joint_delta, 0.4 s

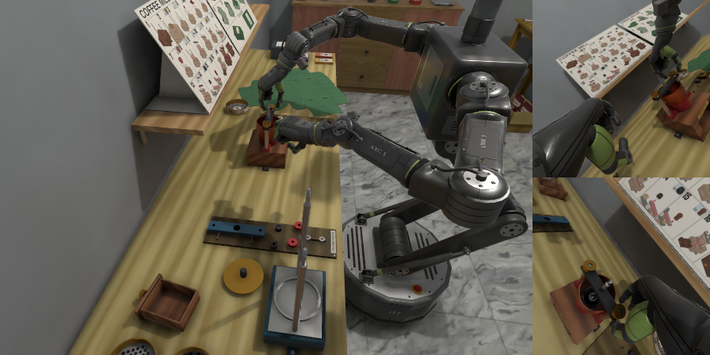R joints 93 28 -93 86 73 -60 39, 581 -58 185, -6 -1 -100, 91 42 -6, 22, tips 15 22 124, 15 73 126, 7 44 74, -10 40 66, -21 39 59. L joints 75 74 -82 123 41 -28 47, 510 213 218, 44 -24 -87, -76 41 -50, 12, tips 17 -27 106, 18 -66 108, 6 -44 74, -10 -40 66, -22 -39 60. Torso joints 362. Base. Camera 448 977 760, 11 -74 -66, -99 -14 0

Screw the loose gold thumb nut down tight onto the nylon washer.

R485508524473569526330499t500500500i501500500m500500500r500500500l501500499 L500500500500500500500501i500500500m500500500r500500500l500500500 B500500500
